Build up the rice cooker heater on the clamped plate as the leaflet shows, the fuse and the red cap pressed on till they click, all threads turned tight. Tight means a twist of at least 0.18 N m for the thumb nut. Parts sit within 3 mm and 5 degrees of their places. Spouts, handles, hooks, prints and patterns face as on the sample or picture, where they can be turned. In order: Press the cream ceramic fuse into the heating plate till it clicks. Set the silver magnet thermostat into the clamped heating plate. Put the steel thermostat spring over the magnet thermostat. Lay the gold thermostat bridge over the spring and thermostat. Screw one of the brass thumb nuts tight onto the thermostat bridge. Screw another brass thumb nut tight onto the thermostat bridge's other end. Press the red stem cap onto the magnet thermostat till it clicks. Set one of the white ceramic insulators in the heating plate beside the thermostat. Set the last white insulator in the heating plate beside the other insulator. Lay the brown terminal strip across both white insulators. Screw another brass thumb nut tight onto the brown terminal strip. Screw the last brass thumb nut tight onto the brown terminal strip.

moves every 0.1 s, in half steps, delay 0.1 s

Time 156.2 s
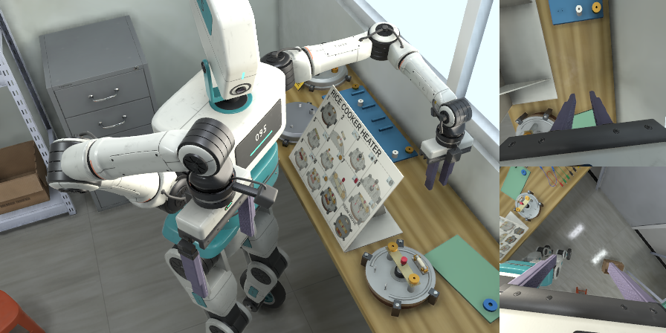C546 R479695376499600500445499416128e419662405 L617799507500600500595500532035e581719572

L487512602
L481516601
L474518601
L471520598
L472524596
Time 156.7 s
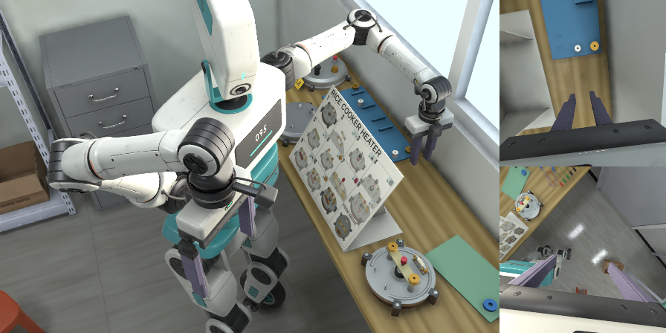C546 R479695376499600500445499416128e419662405 L612803535501600500595500532035e568723595

L471532594
L471538592
L477546581
L481552565
L488546540
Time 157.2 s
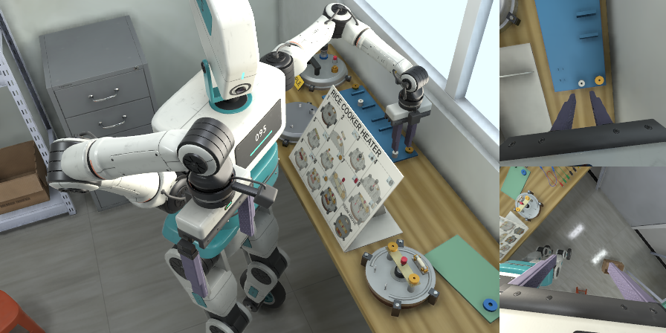C546 R479695376499600500445499416128e419662405 L605814558500600500595500532035e553726609

L496534518500500500500
L501518504
hold
hold
hold
L498506499
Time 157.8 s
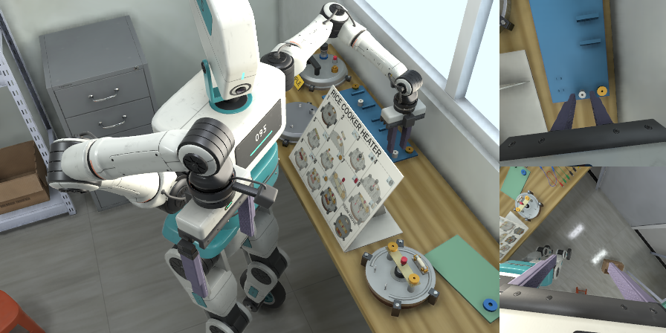C546 R479695376499600500445499416128e419662405 L604819560500600500595500532035e553726609

L498516499
L498524499
L500528500
L499524502
L502516501
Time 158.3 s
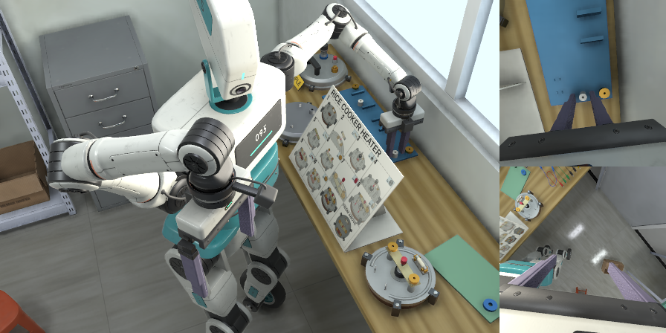C546 R479695376499600500445499416128e419662405 L604825560500600500595500532035e555726608

hold
hold
hold
L500500500500500500479
hold
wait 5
